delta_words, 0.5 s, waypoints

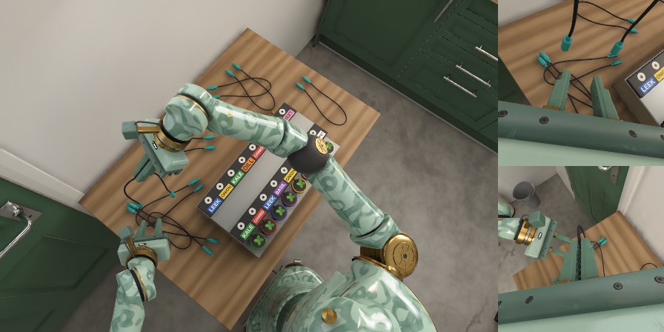R -200 668 205, -59 72 -37, -53 0 85, 3. L -216 866 127, -8 70 71, 99 -1 13, 30. Base. Camera 1030, 5 95 32, 100 -5 0

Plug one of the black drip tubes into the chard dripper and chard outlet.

R right 0 open 1 L right 0 B500500500
